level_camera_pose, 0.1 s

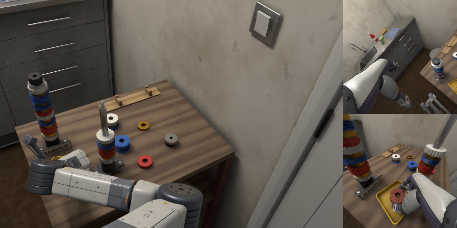R -250 794 592, -35 86 37, 73 0 69, 30, tips 15 16 124, 15 76 126, 6 45 62, -10 43 56, -22 42 51. L -456 410 606, 0 100 0, 25 0 -97, 96, tips 15 12 123, 21 -106 124, 4 -106 125, -13 -107 122, -28 -104 102. Base. Camera 828, 5 68 73, 100 -7 0
R438698398465586537573500569030t500500500i500500500m500500500r500500500l500500500 L386603401500600500525500403096t500500500i500500500m500500500r500500500l500500500 B500500500

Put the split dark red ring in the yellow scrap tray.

R438701398465586537573500569015t501518497i502480496
